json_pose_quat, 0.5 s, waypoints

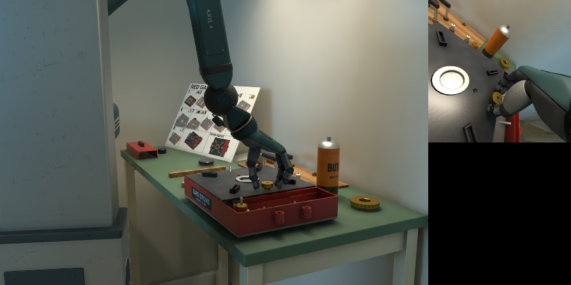R 120 -446 85, 0 -1 -100, 10 -99 1, 38, tips 15 20 125, 22 73 126, 4 73 125. Base. Camera -884 -231 383, 98 -9 -19, -9 -100 -1
{"arm": {"position": [0.120, -0.446, 0.085], "rotation": [0.003, 0.999, 0.052, -0.002], "gripper": 0.038, "thumb": [0.015, 0.020, 0.125], "index": [0.022, 0.073, 0.126], "middle": [0.004, 0.073, 0.125]}, "base": [0.000, 0.000, 0.000]}

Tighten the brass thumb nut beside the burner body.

{"arm": {"position": [0.120, -0.446, 0.118], "rotation": [0.003, 0.999, 0.053, -0.001], "middle": [0.004, 0.074, 0.125]}}
